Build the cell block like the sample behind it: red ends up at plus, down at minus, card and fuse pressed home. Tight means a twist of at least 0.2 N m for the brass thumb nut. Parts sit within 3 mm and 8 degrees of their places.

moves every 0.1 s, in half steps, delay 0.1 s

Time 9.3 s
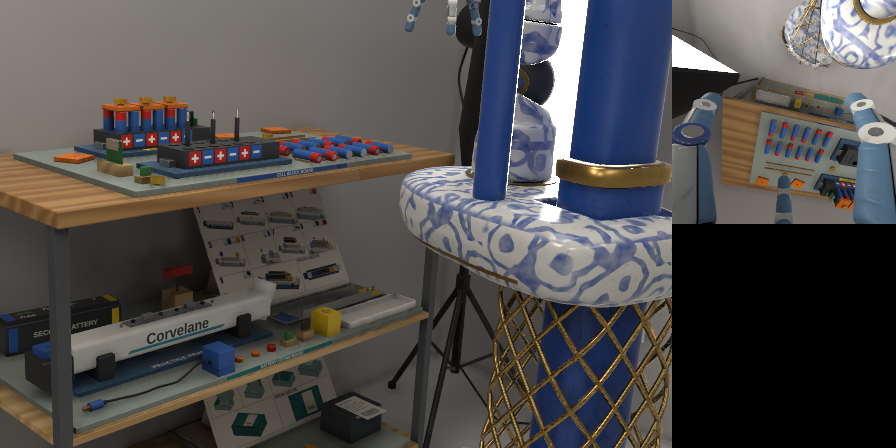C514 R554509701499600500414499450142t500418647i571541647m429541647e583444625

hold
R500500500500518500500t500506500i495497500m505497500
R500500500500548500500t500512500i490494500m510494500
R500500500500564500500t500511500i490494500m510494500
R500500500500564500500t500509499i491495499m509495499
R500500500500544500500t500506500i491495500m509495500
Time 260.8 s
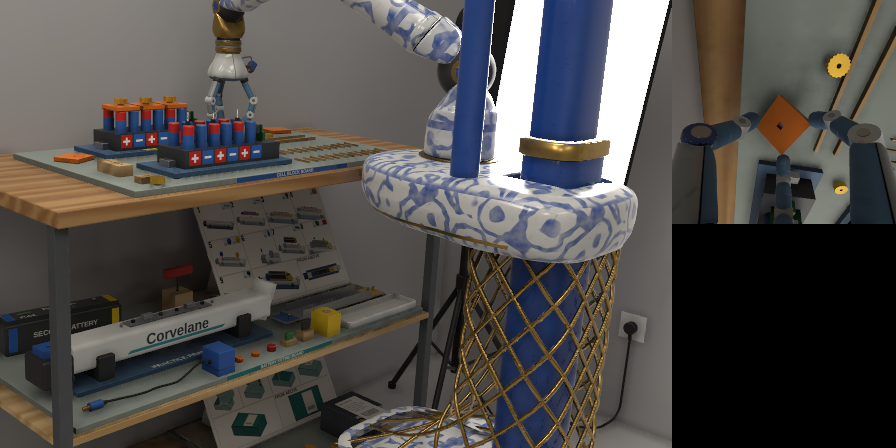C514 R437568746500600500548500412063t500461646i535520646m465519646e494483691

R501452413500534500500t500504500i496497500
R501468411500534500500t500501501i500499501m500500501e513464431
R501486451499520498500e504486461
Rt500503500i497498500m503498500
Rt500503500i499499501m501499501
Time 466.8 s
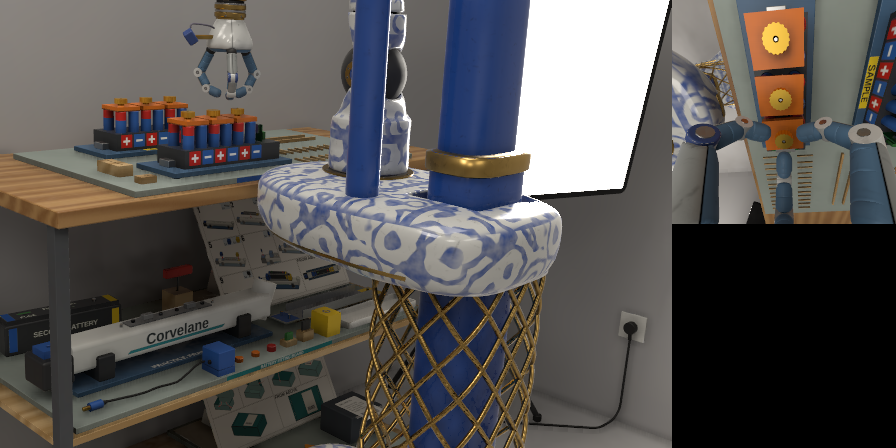C514 R447547665500600500478500597032t500476633i520512632m480512632e506444624

R471500469499410498500
R469500470500410500500
R469498470498410501500
R469500468498410501500
R471500469500410500500
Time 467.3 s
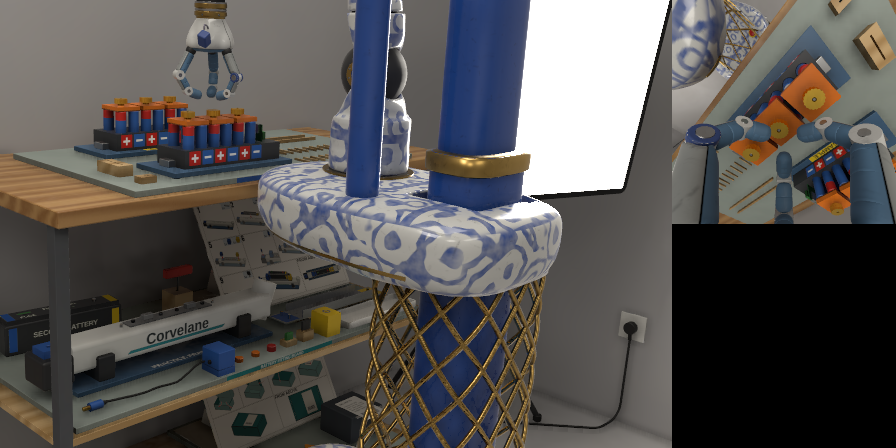C514 R439547656500600500413500549032t500476633i520512632m480512632e503445625

R471500469500410500500
R472500471500414500500
R475500475500426500500
R481500481500442500500
R490498489498468501500
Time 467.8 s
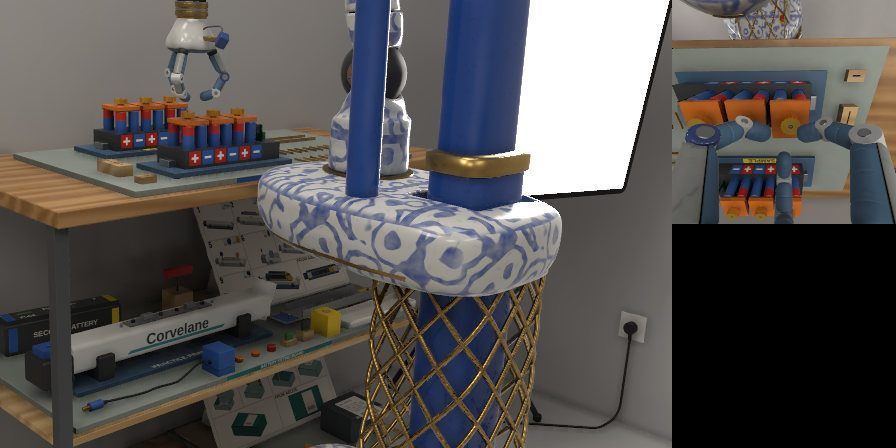C514 R431547648500600501406500467032t500476633i520512632m480512632e500445625

hold
R500500500500498500500
hold
hold
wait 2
R502514499
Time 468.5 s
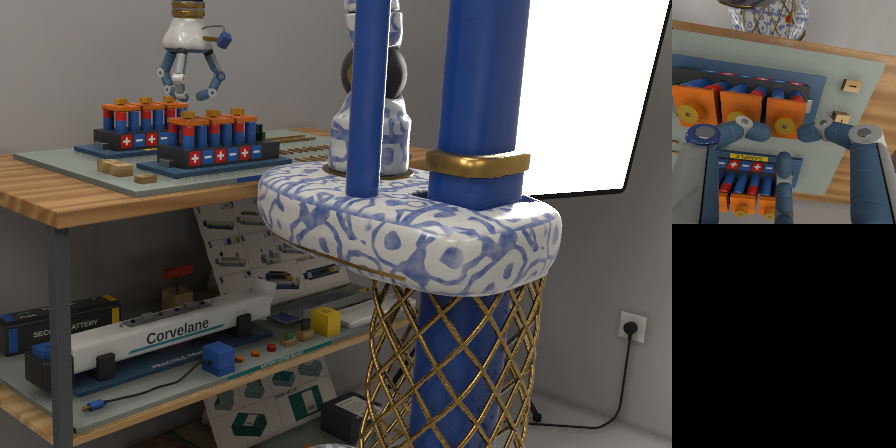C514 R430547647500600500409500458032t500476633i520512632m480512632e499445625

R501528497
R499534498
R499530498501500502500
R499522498
R500514500
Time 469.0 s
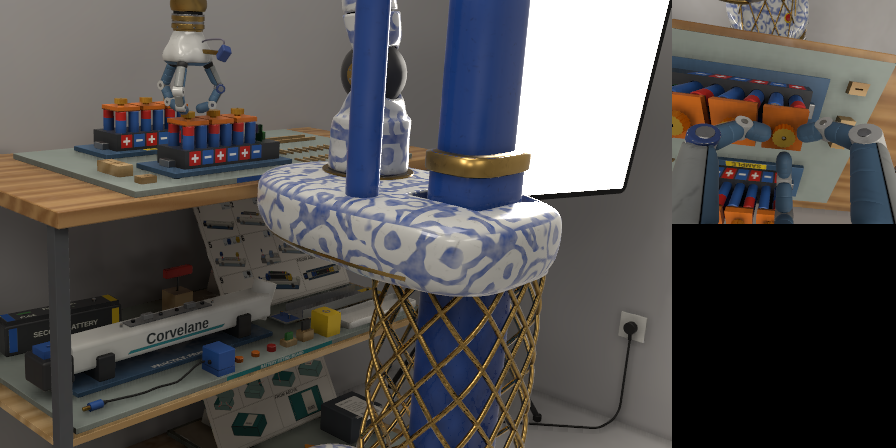C514 R430553647499600500409500459032t500476633i520512632m480512632e496446627

hold
Rt500503500i498498500m502499500
Rt500505500i493496500m507496500
Rt500505500i496498500m504498500
Rt500504500i496498500m504497500
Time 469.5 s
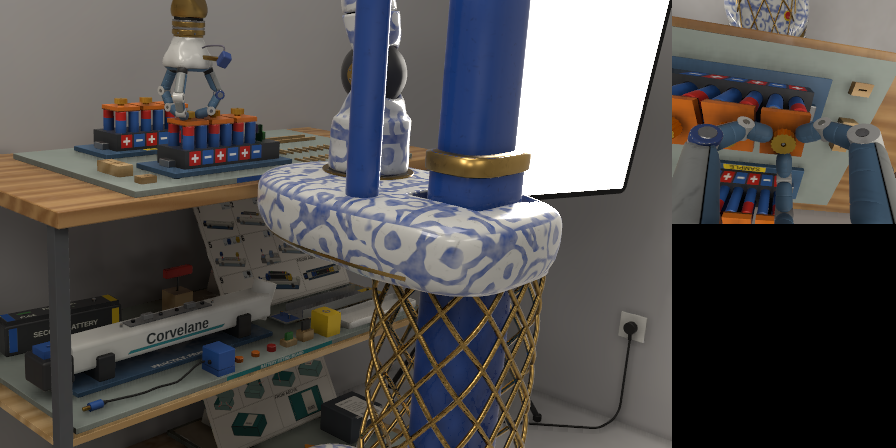C514 R430555647499600500409499459027t500479633i518511632m482511632e495446627

Rt500499499i499499499m501499499
Rt500504496i492495495m508495495
Rt500510493i485491489m514492489
Rt500514491i481489485m518490486
R502498499500504500500t500510494i486492490m513493491
R502498499498522501500t500508495i488492491m512494492
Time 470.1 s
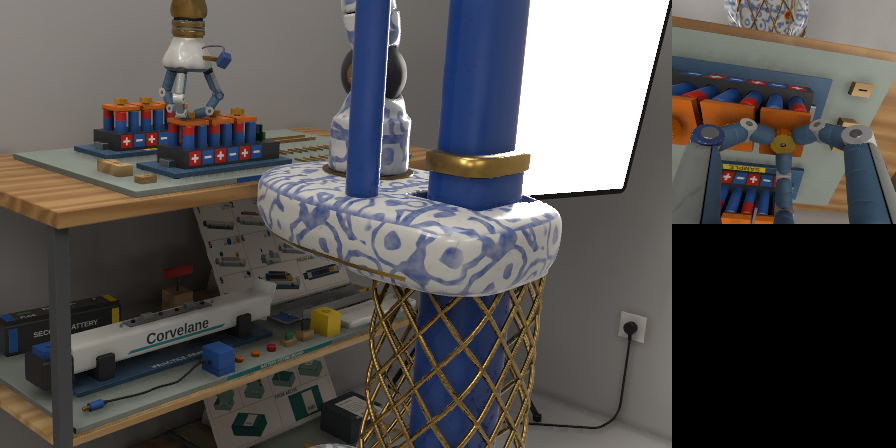C514 R430555647499600500409499459020t500481632i515509632m485508631e495446627

R500498500498542501500
R500498500500554500500t500509495i487492491
R502498499500556500500t500511494i484492489m513491490
R501498497500556500500t500512493i482492487m514489489
R501498497500554500500t500513492i481491486m514488488
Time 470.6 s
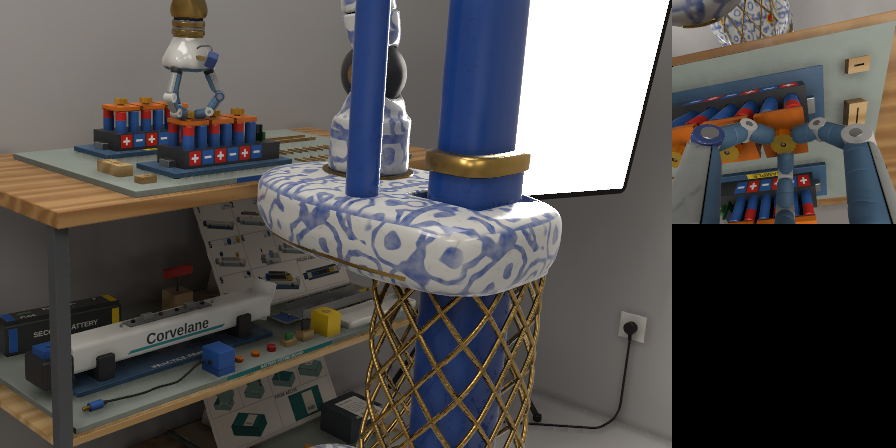C514 R430555647499600500401499489020t500481632i516508632m487510631e495446627

R499498498501554502500i481492486
R499498498501556502500
R500498500500556500500
R500498500498554501500i481496487m513485487
R500498500498554501500
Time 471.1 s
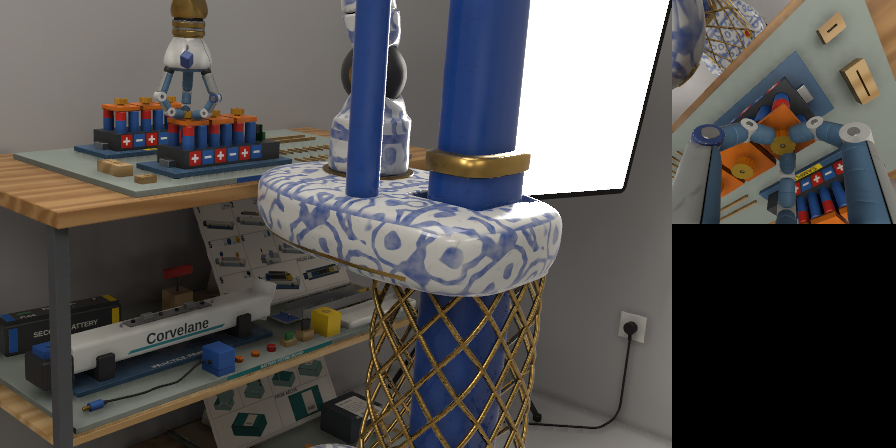C514 R430556647499600500409499542019t500481632i516505631m488512631e495446626

R500498500500552500500
R499498498500534500500i480497487m512483487
hold
Ri481499488m512481487
hold
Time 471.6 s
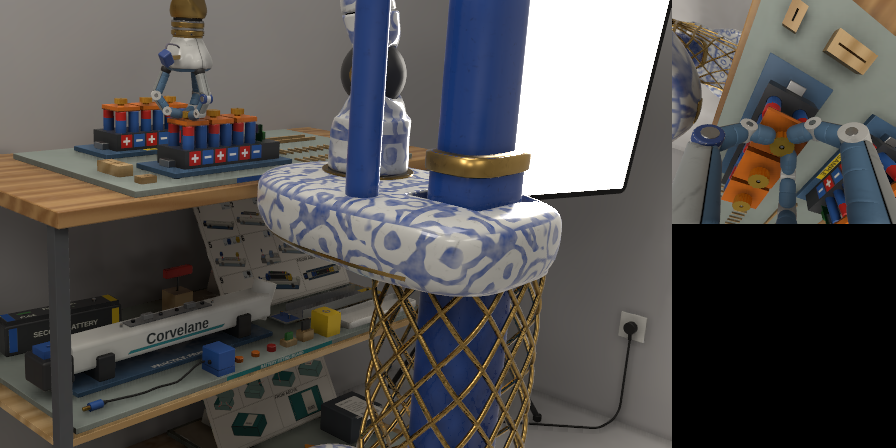C514 R430556647499600500429500570019t500481631i515504631m488513631e495446626

R503498501500504500500i481500488m511480486
R503498501500516500500
R503498501501526502500i480501488m511479486
R503498501501520502500
R503498501500510500500i480502489m510478486
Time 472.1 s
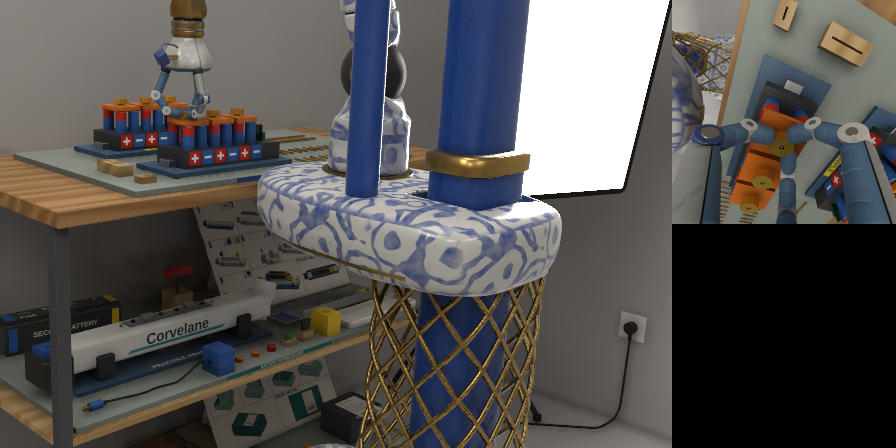C514 R430556647499600500437499578019t500481631i515504631m488513631e495446626

hold
Ri480503489m510477486
R502500499500500500500
hold
R502500499i486495490m510477485
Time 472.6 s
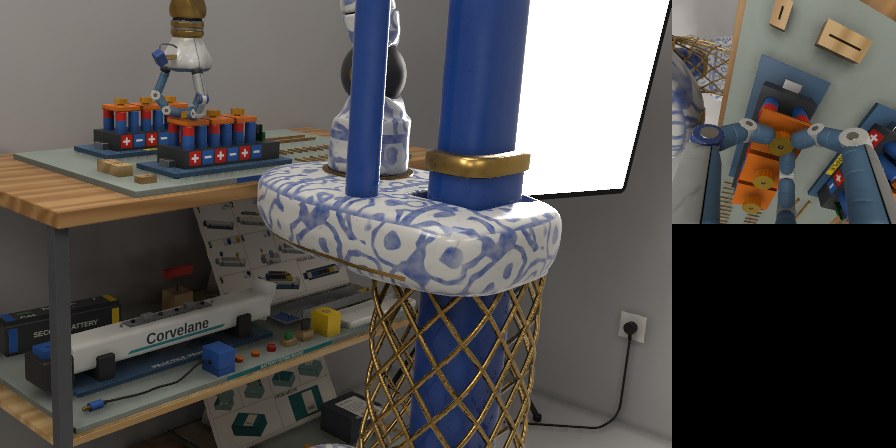C514 R430556647499600500438499579019t500480632i509512631m487511631e494446626

Ri489493491
Rt500512493i491494493m512483487
Rt500505497i496498497m505494496
Rt500501500i500501500m500500501
Rt500499500i501501500m499500500
Rt500498500i501501500m498500500
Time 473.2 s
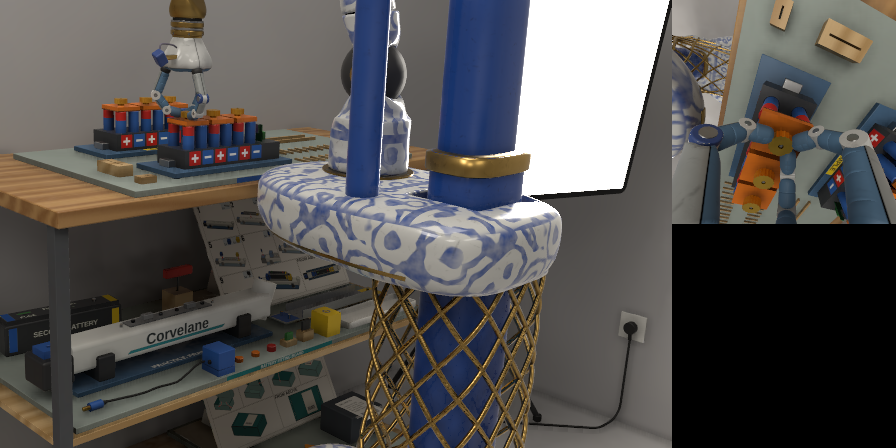C514 R430555647499600500439500579020t500479632i509513631m487513631e494446626

Rt500498500i501501500m497499500
Rt500496500i503502500m496500500
Rt500497500m496500500
Rt500500499
Rt500501500i505500500m498500500
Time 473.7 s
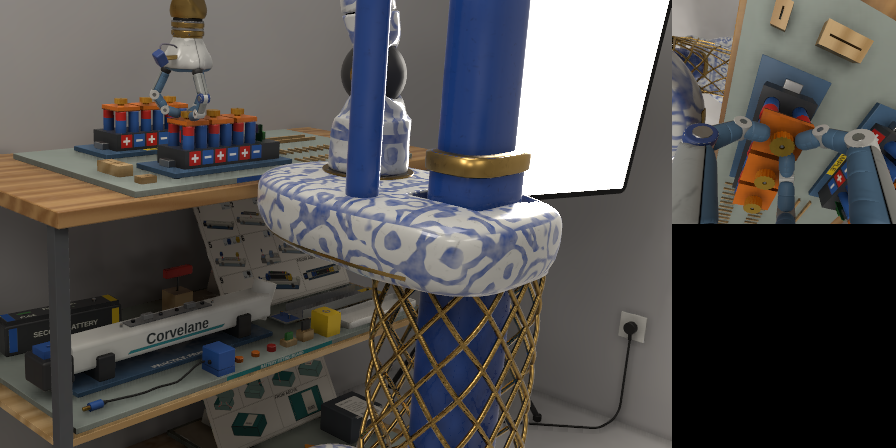C514 R430556647499600500439499579028t500475632i512515631m483514632e494446626

R500496500i506498501m498499501
R502474499i506497501
R502444499500502500500t500499500i505498501m497499500
R505414496t500494501i508502501m493503500
R510394492t500499500i502500500m498500500
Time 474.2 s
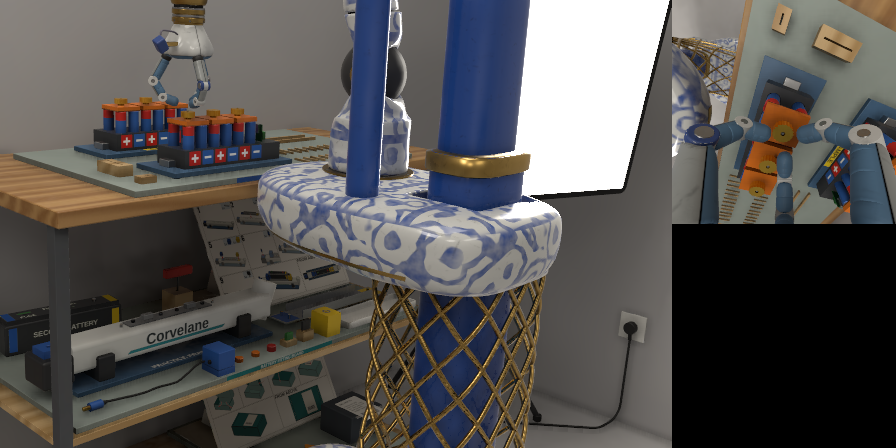C514 R430550647499600500439499579031t500476632i519513632m480513632e498446625

R517388486t500495500i505502500m495502500
R523392480t500493504i508504506m492504506
R522412478t500488509i513507512m487507512
R516438484t500483513i515509512m486509512
R508468491t500482510i515508508m486508508
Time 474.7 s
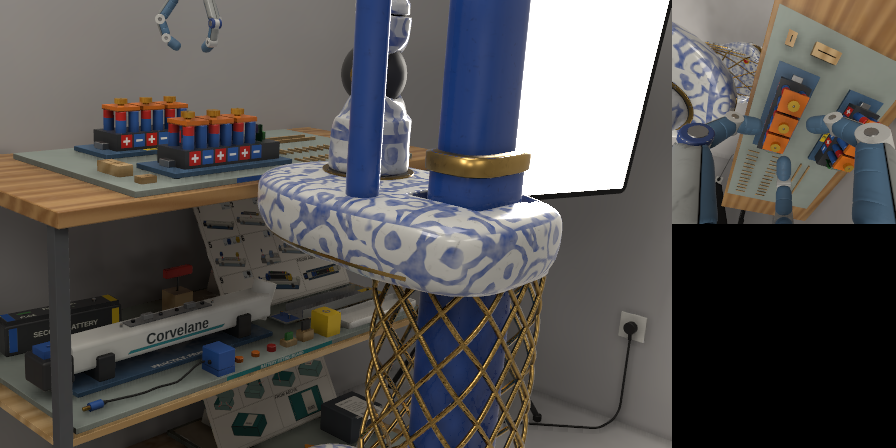C514 R435521642499600501439499579061t500463639i533519641m466519641e512444619

Rt500488505
R500498500i505503501m495503501
hold
hold
hold
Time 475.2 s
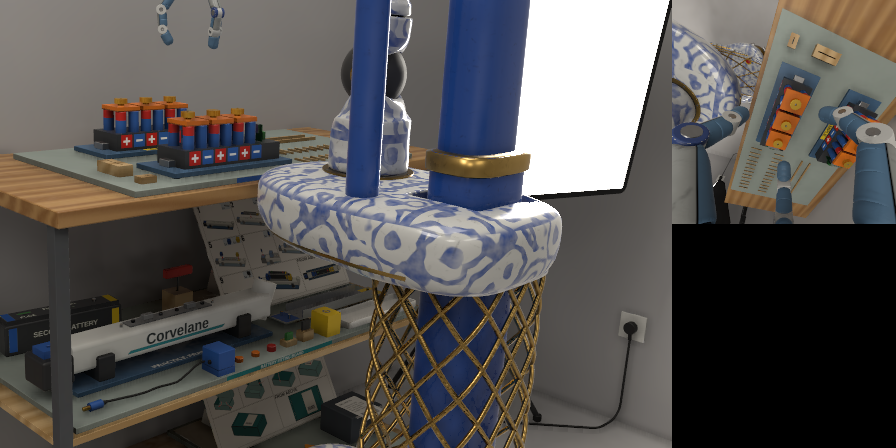C514 R436519641499600500439499579088t500448647i545526647m455526647e514444618

hold
hold
hold
hold
hold
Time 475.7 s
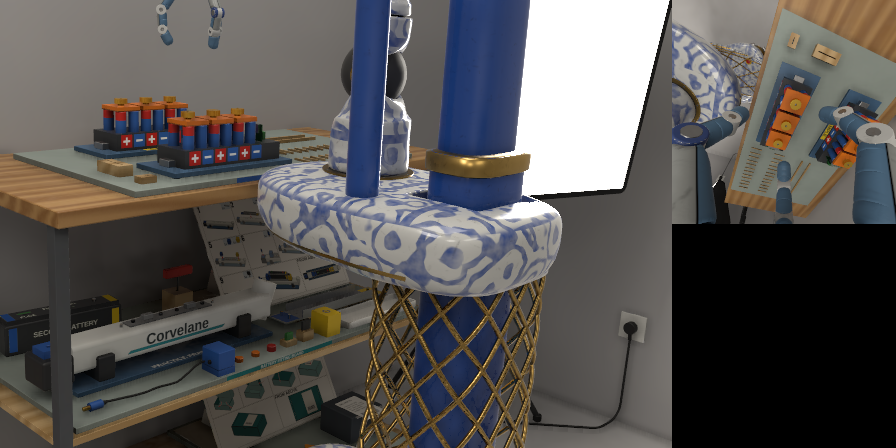C514 R436519641499600500439499579088t500448647i545526647m455526647e513444618

hold
hold
hold
hold
hold
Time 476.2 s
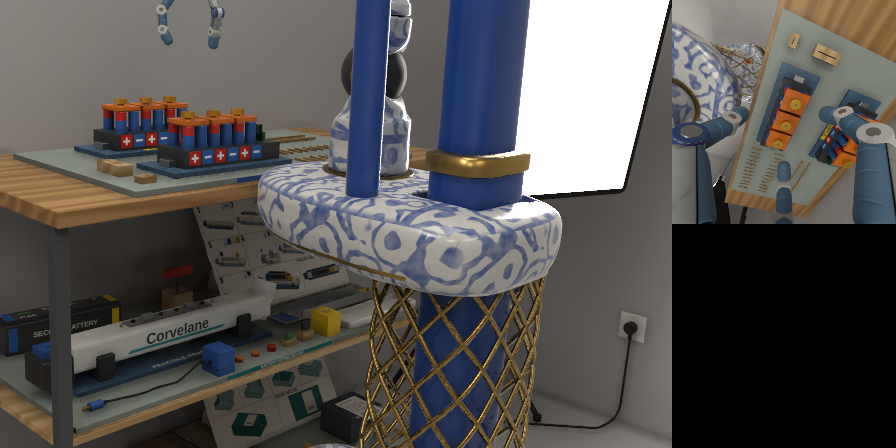C514 R436519641499600500439499579088t500448647i545526647m455526647e513444618

done
